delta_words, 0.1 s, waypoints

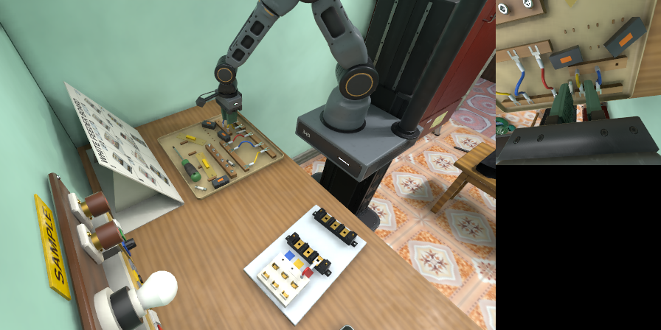R -67 609 831, 0 100 0, -56 0 83, 22. Base. Camera 1484, 0 72 70, 100 0 0

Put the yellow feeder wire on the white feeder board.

R down 23 B500500500
